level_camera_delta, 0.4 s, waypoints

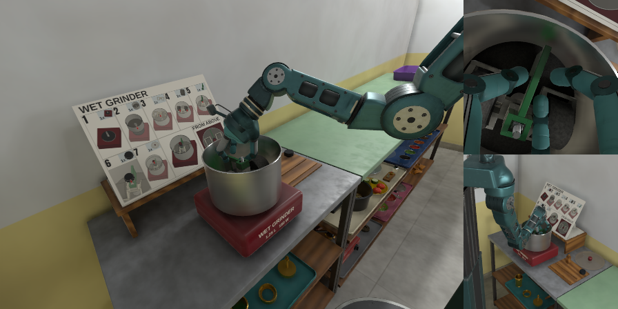R -32 319 561, -29 91 31, 82 7 56, 30, tips 0 -24 152, 18 11 152, -21 12 152. Base. Camera 514, -6 49 87, 99 12 0

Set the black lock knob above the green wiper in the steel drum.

R504435524515470497536t500483500i518510501m484508500 B500500500
